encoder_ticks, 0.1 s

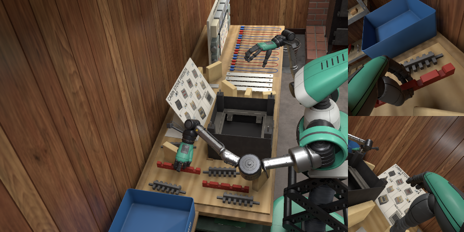R joints 25 48 53 124 99 -97 -8, 363 -362 314, 47 33 -82, 68 46 57, 96, tips 15 -12 123, 21 106 124, 4 106 125, -13 107 122, -28 104 102. L joints 86 22 -64 62 31 -110 119, 671 238 90, 25 -4 -97, 0 -100 4, 10, tips 15 -32 124, 24 -57 125, 7 -57 126, -10 -40 59, -21 -39 53. Torso joints 226. Base. Camera 258 1339 1360, 26 -73 -63, -96 -25 -11
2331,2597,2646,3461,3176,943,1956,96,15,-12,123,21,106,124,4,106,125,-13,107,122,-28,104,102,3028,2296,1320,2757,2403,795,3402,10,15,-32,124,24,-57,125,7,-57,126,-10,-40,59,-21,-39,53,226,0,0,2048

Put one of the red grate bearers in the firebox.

2330,2595,2649,3462,3177,941,1956,96,15,-12,123,21,106,124,4,106,125,-13,107,122,-28,104,102,3085,2283,1341,2742,2404,747,3361,0,18,-57,114,21,-43,120,6,-44,119,-10,-41,57,-21,-40,52,227,0,0,2048
